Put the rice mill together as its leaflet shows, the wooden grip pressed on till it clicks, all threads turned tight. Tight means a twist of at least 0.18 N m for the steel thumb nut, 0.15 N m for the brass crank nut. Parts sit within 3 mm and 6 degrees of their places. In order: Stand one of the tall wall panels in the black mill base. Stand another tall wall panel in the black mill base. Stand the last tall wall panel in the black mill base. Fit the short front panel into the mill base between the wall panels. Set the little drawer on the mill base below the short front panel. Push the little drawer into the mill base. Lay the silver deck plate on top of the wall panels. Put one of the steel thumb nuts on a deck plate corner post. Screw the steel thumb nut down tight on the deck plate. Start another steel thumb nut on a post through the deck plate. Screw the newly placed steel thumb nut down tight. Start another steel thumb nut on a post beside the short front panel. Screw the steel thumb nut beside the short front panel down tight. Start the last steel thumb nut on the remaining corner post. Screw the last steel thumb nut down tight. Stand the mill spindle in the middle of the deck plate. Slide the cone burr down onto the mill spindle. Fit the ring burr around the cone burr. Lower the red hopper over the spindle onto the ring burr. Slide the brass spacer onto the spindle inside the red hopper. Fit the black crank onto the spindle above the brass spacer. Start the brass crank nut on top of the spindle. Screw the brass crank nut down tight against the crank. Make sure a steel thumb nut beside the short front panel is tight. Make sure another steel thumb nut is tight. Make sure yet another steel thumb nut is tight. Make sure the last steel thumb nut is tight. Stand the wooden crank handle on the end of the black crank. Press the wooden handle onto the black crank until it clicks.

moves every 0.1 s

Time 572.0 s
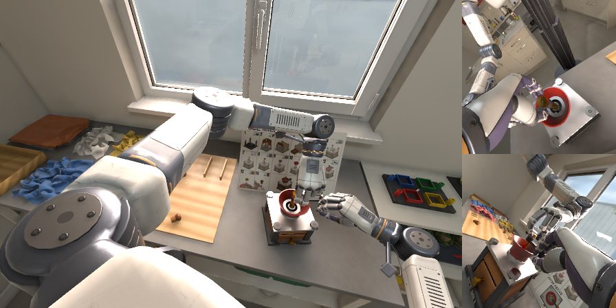C544 R574642330448570549449428548002t515538624i521555626m504555626r487556622l473558609e585623223 L556634341500600500517500598033t515477624i524429626m506429625r490460566l479461560e489563350

R520496487497501500500 L498500500
R529494486492504500500 L497499501t500496500i500506500m500504500
R529493490487507501500 L497499500t499496500i500504500m500504500
R528493493483508500500 Lt499496500m500504500
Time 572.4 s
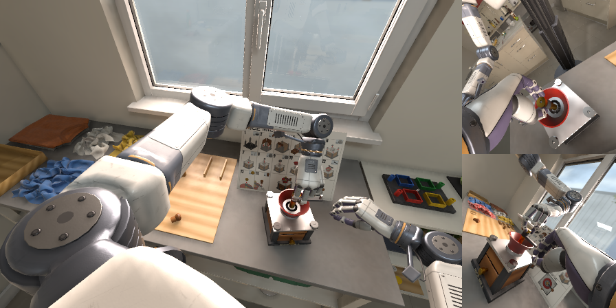C544 R584640326450575543453434559002t515538624i521555626m504555626r487556622l473558609e590622219 L555634342500600500517500599022t515473624i524436626m506435625r490460566l479461560e488563350

R527493494482509500500 L499500500t500496500
R527492495482509500500 L500500500500497500500t502485495i498509497m500506497r500500499l500499499
R528493495482509500500 L500500500500494500500t504470488i497517494m499512494r500500497l501500497
R527493495482508500500e521480499 L500500500500494500500t504467485i497519493m499514493l501500497
